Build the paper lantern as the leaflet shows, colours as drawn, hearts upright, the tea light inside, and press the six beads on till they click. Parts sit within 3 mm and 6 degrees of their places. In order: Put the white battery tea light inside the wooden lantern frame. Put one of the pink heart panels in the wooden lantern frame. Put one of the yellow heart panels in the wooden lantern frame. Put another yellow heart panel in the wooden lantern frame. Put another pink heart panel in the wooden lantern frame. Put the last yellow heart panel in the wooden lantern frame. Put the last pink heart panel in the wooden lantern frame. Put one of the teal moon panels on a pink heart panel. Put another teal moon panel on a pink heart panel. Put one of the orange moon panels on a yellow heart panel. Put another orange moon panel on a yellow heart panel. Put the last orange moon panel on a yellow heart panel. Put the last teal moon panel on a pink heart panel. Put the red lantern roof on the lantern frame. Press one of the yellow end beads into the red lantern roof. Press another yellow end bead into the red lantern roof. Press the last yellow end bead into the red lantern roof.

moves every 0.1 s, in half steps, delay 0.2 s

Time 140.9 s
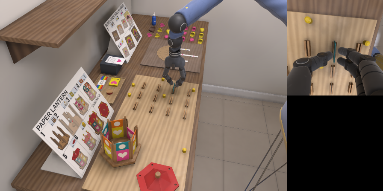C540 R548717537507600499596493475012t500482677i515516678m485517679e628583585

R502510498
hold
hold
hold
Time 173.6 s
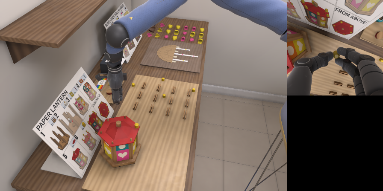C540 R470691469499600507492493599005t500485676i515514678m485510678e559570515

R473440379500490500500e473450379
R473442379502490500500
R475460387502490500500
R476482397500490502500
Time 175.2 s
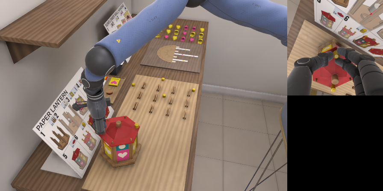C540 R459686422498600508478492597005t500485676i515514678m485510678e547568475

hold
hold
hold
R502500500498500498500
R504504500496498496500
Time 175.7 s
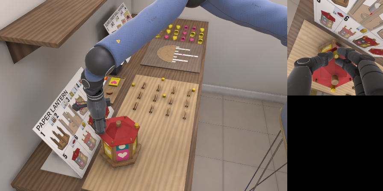C540 R459686422498600508478492597005t500485676i515514678m485510678e547568475

R504508500
R502510498
R502510498
R502510498
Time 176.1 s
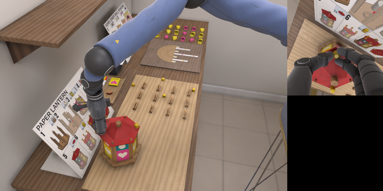C540 R459688422500600506477494597005t500485676i515514678m485510678e547569476

R502510498
R502508498
hold
hold
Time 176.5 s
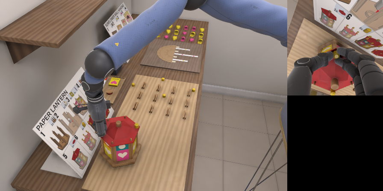C540 R459690422499600506477494597004t500485676i515513677m485510678e547571477

R502500498
R502498498
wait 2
Rt500503499i500497499m500498499
Rt500500499i500499500m500499500
Rt500498500i500501500m500502500
Rt500497500i500503500m500503500
R502498498t500496500i500504500m500505500
Rt500493500i500507500m500511500
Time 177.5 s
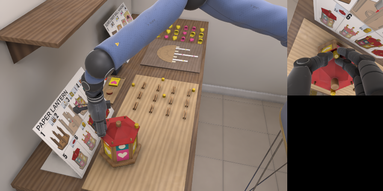C540 R459690422499600506477494597007t500483676i515514678m485511678e547571477

Rt500492501i500506500m500511500
Rt500493501i500503500m500507500
Rt500494501i500501500
R502498498
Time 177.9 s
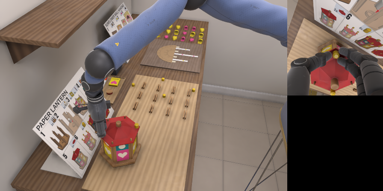C540 R459690422499600506477494597021t500478676i515521678m485521678e547570477

R502486498
R502466498
R508442506500502500500t500502500
R519426521t500504500
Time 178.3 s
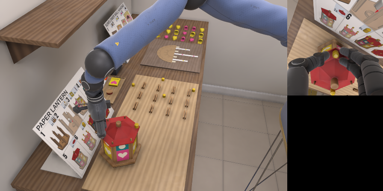C540 R459688422500600506477494597026t500473677i515521678m485522678e547569477

R537434548500504500500
R559464575500508500500
R572494594500510500500
R576516598500510498500
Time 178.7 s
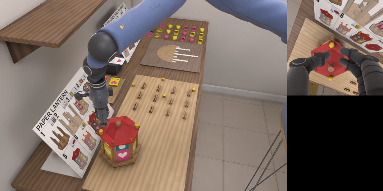C540 R465675430499600506480494598023t500476677i515521678m485522678e554559490

R576528596500508498500
R576530596500508498500
R576530596500510498500e548510601
R576528596500510498500e550512595
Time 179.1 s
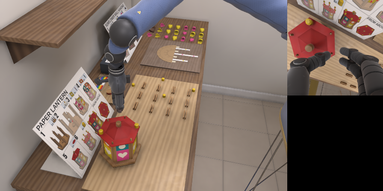C540 R481679451499600506486494599022t500477677i515521678m485522678e563559516

R576528598500510498500e554514593
R574530596500510500500
R576530596502510500500
R576528596502508498500
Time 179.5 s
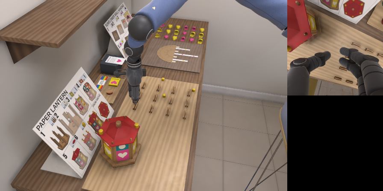C540 R496686473500600506494494600022t500477677i515521678m485522678e576561538

R574528596500508498500
R576530596500510500500e575522582
R574532594500510500500e574520574
R572532592502510498500
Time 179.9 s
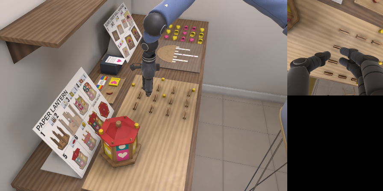C540 R512693495500600506501494600022t500477677i515521678m485522678e592565556

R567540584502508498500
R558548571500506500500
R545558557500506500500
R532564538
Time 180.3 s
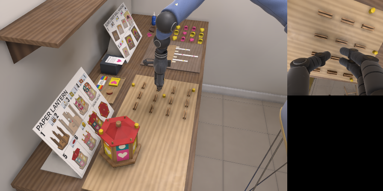C540 R527702515500600506507494600022t500477677i515521678m485522678e607572571

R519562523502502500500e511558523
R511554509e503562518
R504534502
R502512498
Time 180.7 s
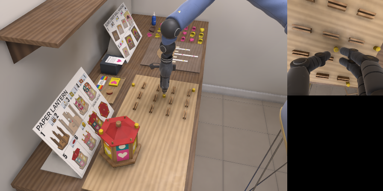C540 R533716523501600506510494599022t500477677i515521678m485522678e610583576

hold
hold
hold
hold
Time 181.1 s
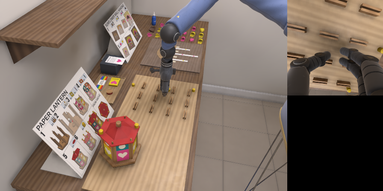C540 R533719523501600506510494599022t500477677i515521678m485522678e610584576

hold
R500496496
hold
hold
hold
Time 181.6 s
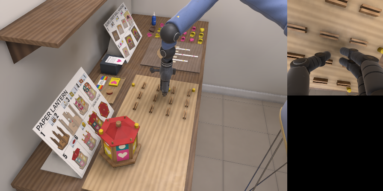C540 R533719523501600506510494599022t500477677i515521678m485522678e609584576

R509482512500496500500
R520470529500492500500
R533476554500486500500
R540492568500480500500
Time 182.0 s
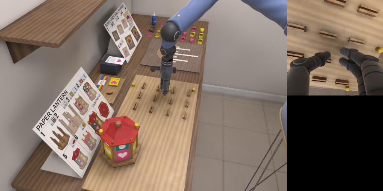C540 R535716526500600506507494600022t500477677i515521678m485522678e614583578

R529510550500484500500
R513522523
R504518504
R502506498
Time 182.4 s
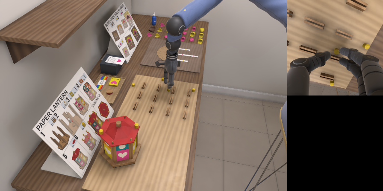C540 R540718537500600506496494600022t500477677i515521678m485522678e623585583

hold
hold
hold
hold
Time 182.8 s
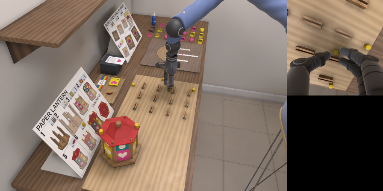C540 R541719537500600506497494600022t500477677i515521678m485522678e623586583

R500512498500498500500
R502526500e500528506
R504532500e500542508
R502526498e502536508
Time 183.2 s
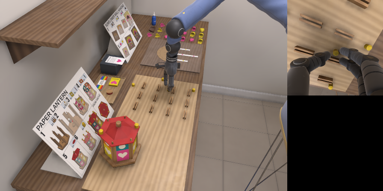C540 R541722537500600506496494600022t500477677i515521678m485522678e623588584

R500514498
hold
R502502498
hold
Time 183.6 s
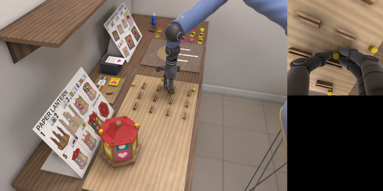C540 R541726537500600506496494600022t500477676i515521678m485522678e623592584

Rt500503500i500497500m500496500
Ri500496500
Rt500504500m500496500
Ri500496500m500496500
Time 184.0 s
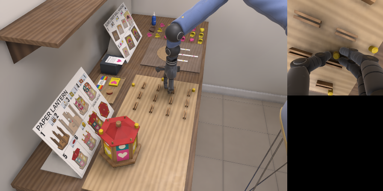C540 R541726537500600505496495600018t500479676i515519678m485520678e623592584

Rt500504500i500496500m500496500
Ri500496500m500496500
Rt500504500i500496500m500495500
Ri500496500m500495500
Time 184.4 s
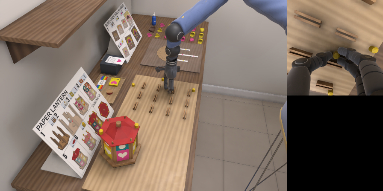C540 R541726537500600505496495600011t500482676i515515678m485515678e623592584

Rt500504500i500496500m500495500
Rt500500501i500499500m500499500
Rt500503499i500498499m500498499
Rt500506498i500496498m500496498
Rt500507497i500495498m500495497
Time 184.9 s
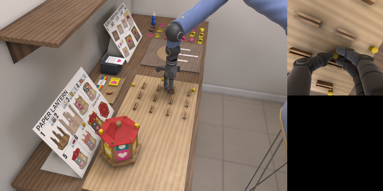C540 R541726537500600505496495600008t500483677i515513678m485513679e623592584

R502498500t500508497i500495498m500494497
R500480498
R496462492502502500500i500495498
R478450469502508500500
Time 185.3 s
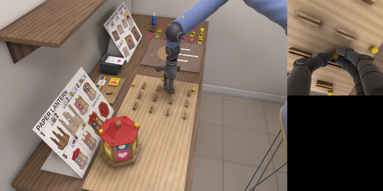C540 R541726538500600506496494600005t500484676i515512678m485511677e623592584

R459450444500514500500m500495499
R439450421500518500500e423474456
R426454408502522500500e407472443
R422454400502524498500
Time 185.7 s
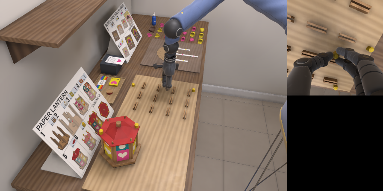C540 R534716529500600506503494600005t500485676i515512678m485512678e614587579

R426456402500524498500
R426456404500524500500
R426456404500524502500e416482427
R424456402500524502500
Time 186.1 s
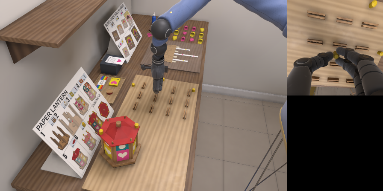C540 R518707509502600506521494598005t500485676i515512678m485511678e593582564

R426456406500524500500e423472416
R428458406502524500500e424460404
R426456406502524502500e430468406
R428458408500522502500e437486412
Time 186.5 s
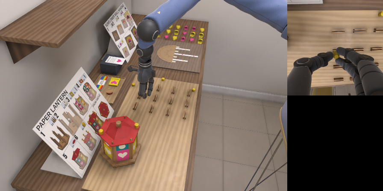C540 R501698488503600506539493592005t500485676i515512678m485511678e576574544

R428458408500522500500e438486403
R428458408502522500500e441470389
R426456406502524502500e445474387
R428456404502524502500e447492389
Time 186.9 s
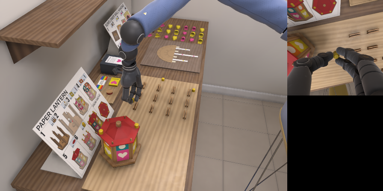C540 R486689468505600506554493584005t500485676i515512678m485511678e563569522

R428460406500524500500e449504387
R435474414500520500500e455502386
R448496431502516502500e466496394
R467518456502512502500e479494419
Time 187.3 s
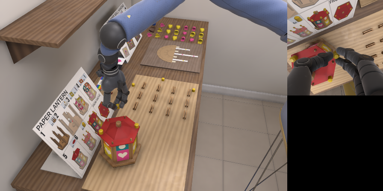C540 R470680448506600505568492573005t500485676i515512678m485511678e553566498

R487532481e488506461
R500526496
R504512500
hold
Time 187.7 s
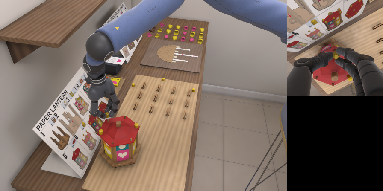C540 R463685440507600506573491568005t500485676i515512678m485511678e550566487

R502498498
hold
R502500498498500502500
R502502498494500502500
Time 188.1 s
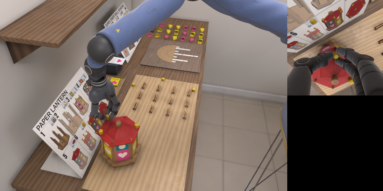C540 R463686440506600506573492568005t500485676i515512678m485511678e550566488

R502506500
R502510500
R502512496
R502512496
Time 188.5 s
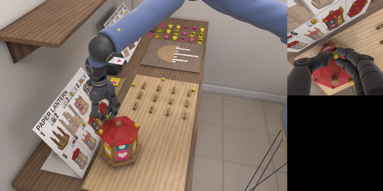C540 R463687440505600503573494568005t500485676i515512678m485511678e550568491

R502510498
R502508498
R502506498
hold
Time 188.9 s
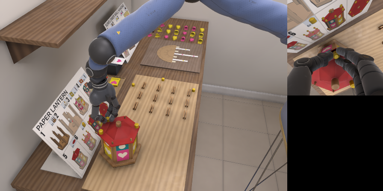C540 R463690440505600503573494568004t500485676i515512678m485511678e550569491

R502502498
R502500498500500500500
R502498498
hold
